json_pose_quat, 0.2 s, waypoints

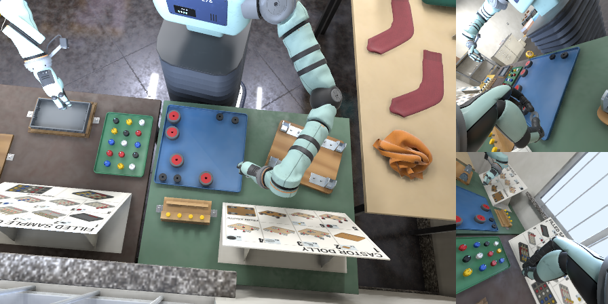R 470 -299 219, 14 10 -98, 81 57 18, 0, tips 12 34 104, 18 42 105, 4 41 105. L 515 267 88, 1 -1 -100, 32 95 0, 6, tips 14 -26 91, 15 -50 91, 6 -38 53. Base. Camera 794 206 1065, -33 -2 -94, -22 97 6
{"right": {"position": [0.470, -0.299, 0.219], "rotation": [0.041, 0.459, 0.884, 0.078], "gripper": 0.000, "thumb": [0.012, 0.034, 0.104], "index": [0.018, 0.042, 0.105], "middle": [0.004, 0.041, 0.105]}, "left": {"position": [0.515, 0.267, 0.088], "rotation": [0.005, 0.160, 0.987, -0.002], "gripper": 0.006, "thumb": [0.014, -0.026, 0.091], "index": [0.015, -0.050, 0.091], "middle": [0.006, -0.038, 0.053]}, "base": [0.000, 0.000, 0.000]}

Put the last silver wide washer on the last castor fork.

{"right": {"thumb": [0.013, 0.038, 0.103], "index": [0.017, 0.039, 0.105], "middle": [0.004, 0.040, 0.105]}, "left": {"position": [0.487, 0.313, 0.087], "rotation": [0.001, 0.232, 0.973, 0.000], "gripper": 0.000, "thumb": [0.015, -0.033, 0.087], "index": [0.016, -0.043, 0.088], "middle": [0.006, -0.038, 0.052]}}
